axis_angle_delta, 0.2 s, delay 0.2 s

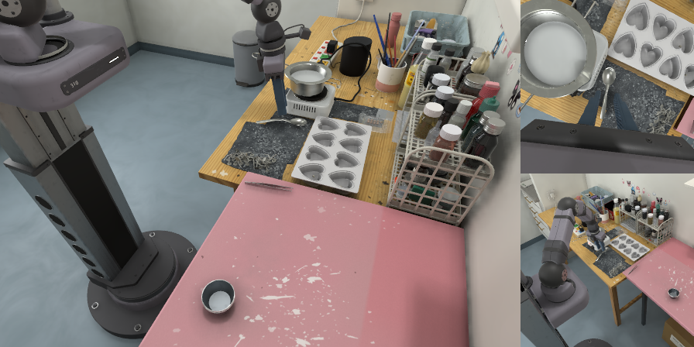R 477 337 63, 17 5 -98, 30 -95 0, 32. Camera 726 -419 581, -28 65 -71, 92 38 -1

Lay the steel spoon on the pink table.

position: 0.0 0.7 -2.1; rotation: 0.95 -0.29 0.12 0.4
